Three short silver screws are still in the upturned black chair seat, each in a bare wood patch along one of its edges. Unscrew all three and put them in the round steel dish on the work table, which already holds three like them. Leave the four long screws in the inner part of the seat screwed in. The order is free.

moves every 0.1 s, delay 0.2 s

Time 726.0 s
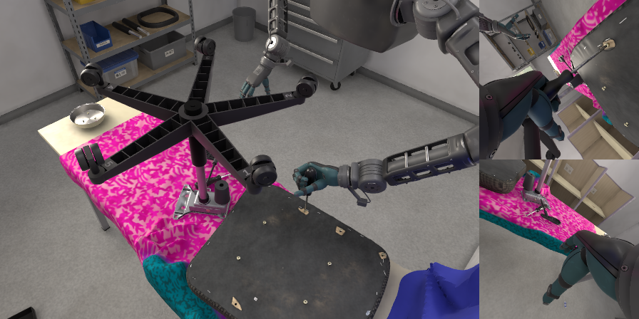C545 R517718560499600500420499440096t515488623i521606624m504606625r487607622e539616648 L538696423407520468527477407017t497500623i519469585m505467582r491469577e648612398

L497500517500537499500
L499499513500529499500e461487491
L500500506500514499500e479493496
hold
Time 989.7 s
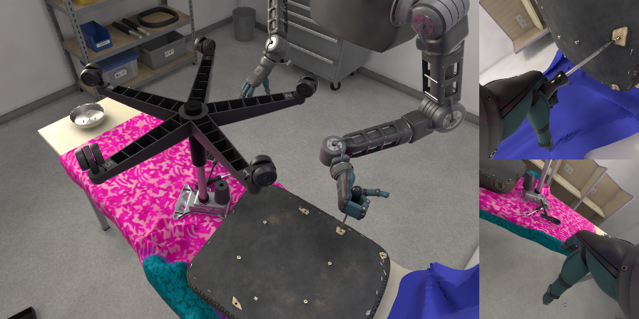C545 R517718560499600500420499440096t515488623i521606624m504606625r487607622e539616648 L592696397578511438562486577026t477505613i520464569m505464570r490469568e652665470

L498502498500506499500
hold
L504501502499497499500
L501501504499495499500
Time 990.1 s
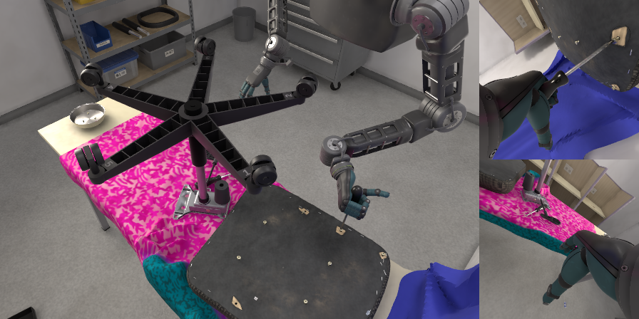C545 R517718560499600500420499440096t515488623i521606624m504606625r487607622e539616648 L593696397577511437563486576026t477505613i520464569m506464570r490469568e652665470

L497502499500505499500
L498502496500511499500
hold
L499501501499503499500
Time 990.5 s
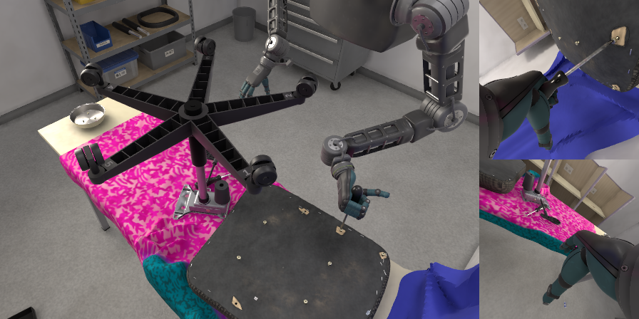C545 R517718560499600500420499440096t515488623i521606624m504606625r487607622e539616648 L592696397578511438563486577026t477505613i520464569m505464570r490469568e653665470

hold
hold
hold
hold
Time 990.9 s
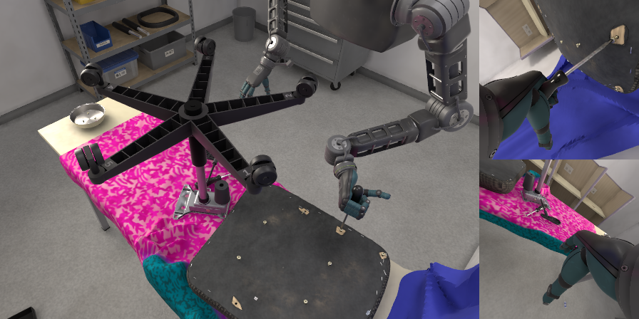C545 R517718560499600500420500440096t515488623i521606624m504606625r487607622e539616648 L592696396573511433568487572026t477505613i520464569m506464570r490469568e656664469

L500502499500503499500
L498501497500508499500
L499501498
L502500502499497499500
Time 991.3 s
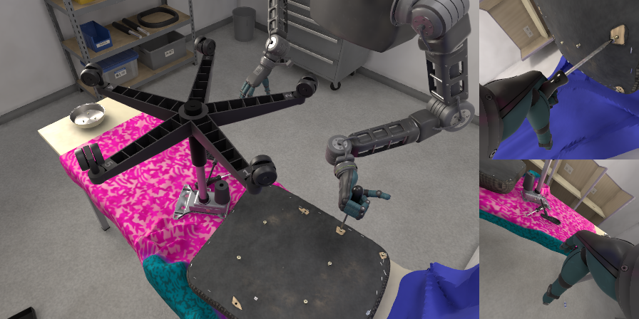C545 R517718560499600500420499440096t515488623i521606624m504606625r487607622e539616648 L591696396571511431570486570026t477505613i520464569m506464570r490469568e657663468

L502500503499496499500
L500502499500505500500
hold
L503500500500497499500
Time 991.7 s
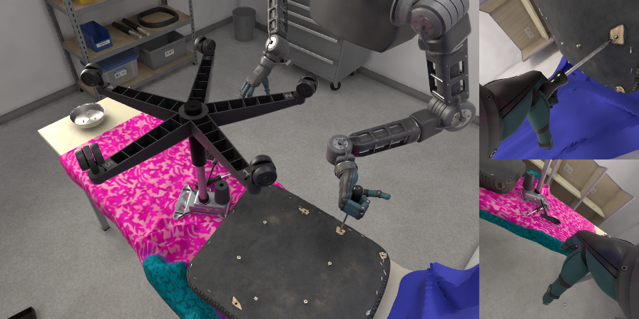C545 R517718560499600500420499440096t515488623i521606624m504606625r487607622e539616648 L591696396571511430571486569026t477505613i520464569m506464570r490469568e657663468

L500500503499496499500
L497501500499505499500
L498501496500510499500
hold
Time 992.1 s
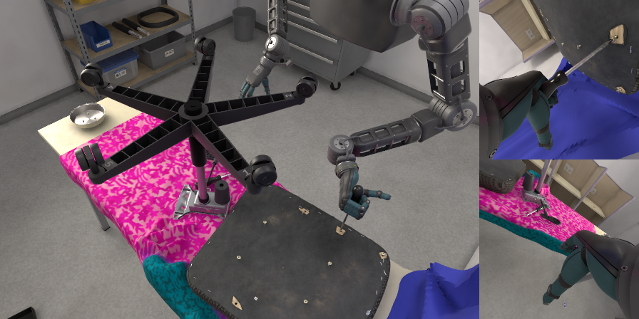C545 R517718560499600500420499440096t515488623i521606624m504606625r487607622e539616648 L591696396570511430571486569026t477505613i520464569m506464570r490469568e658662468

hold
hold
hold
hold
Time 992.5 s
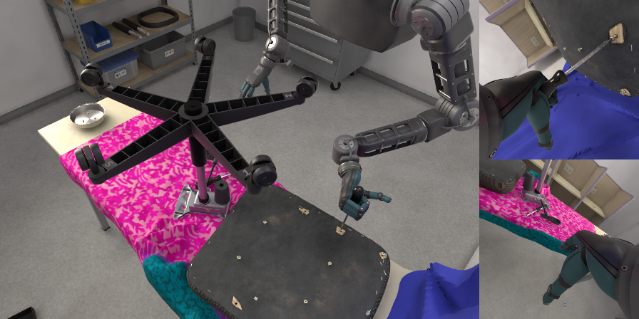C545 R517718560499600500420499440096t515488623i521606624m504606625r487607622e539616648 L590696394564511424577486563026t477505613i520464569m506464570r490469568e661661466

hold
L501500502499496499500
L502500504499489499500
hold
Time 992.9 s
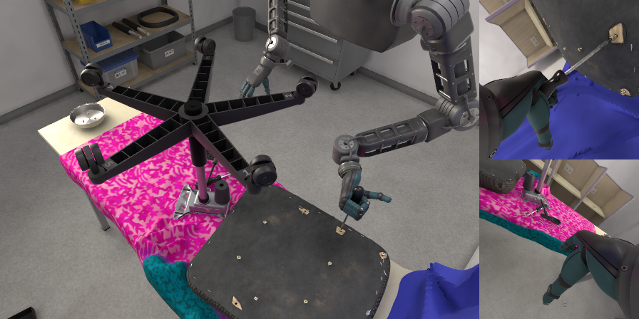C545 R517718560499600500420499440096t515488623i521606624m504606625r487607622e539616648 L591696394564511424576486563026t477505613i520464569m506464570r490469568e662660466

L497501498500505500500
L497500496499515500500
L496500496499519500500
hold
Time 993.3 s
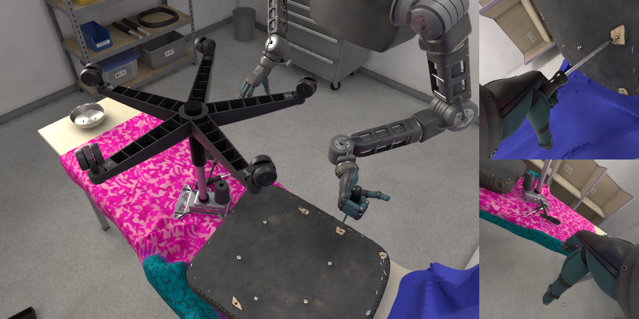C545 R517718560499600500420499440096t515488623i521606624m504606625r487607622e539616648 L590696395566511426575486565026t477505613i520464569m506464570r490469568e659662468

L502501501500496500500
L505500504500485499500
L505500507500481499500
hold
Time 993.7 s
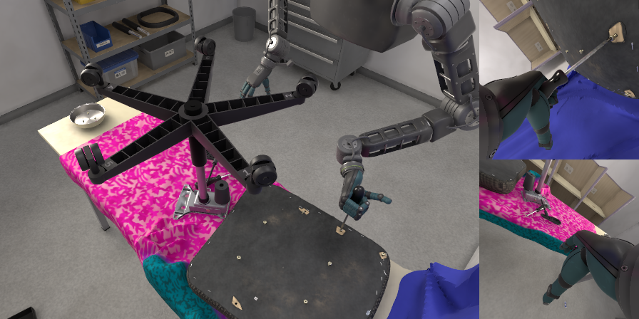C545 R517719560499600500420500440096t515488623i521606624m504606625r487607622e539616648 L590696394559511420581487557026t477505613i520464569m506464570r490469568e664659465

L498501499500504500500
L494501495500516500500
L493501494500519500500
hold
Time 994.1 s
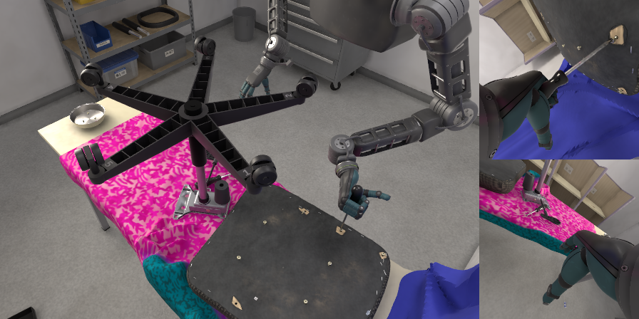C545 R517718560499600500420499440096t515488623i521606624m504606625r487607622e539616648 L590696395566511426575486565026t477505613i520464569m506464570r490469568e659662468

L502500501499496500500
L506500504499485500500
L506500504500481499500
L504500503500489499500
